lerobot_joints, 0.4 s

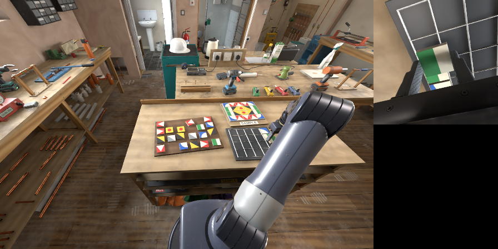R joints 41 50 65 0 65 -43, 480 -360 68, 1 0 -100, -5 100 0, 47. Torso joints 508. Base. Camera 21 151 674, 69 -1 -72, -1 -100 0
{"j1.pos": 40.7, "j2.pos": 49.8, "j3.pos": 65.1, "j4.pos": 0.2, "j5.pos": 64.7, "j6.pos": -43.5, "grip.pos": 43, "t1.pos": 507.9, "forward.pos": 0.0, "left.pos": 0.0, "turn_left.pos": 0.0}

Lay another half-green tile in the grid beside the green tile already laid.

{"j1.pos": 42.2, "j2.pos": 51.7, "j3.pos": 64.5, "j4.pos": 0.2, "j5.pos": 63.5, "j6.pos": -44.1, "grip.pos": 37, "t1.pos": 507.9, "forward.pos": -0.2, "left.pos": -0.2, "turn_left.pos": 0.0}
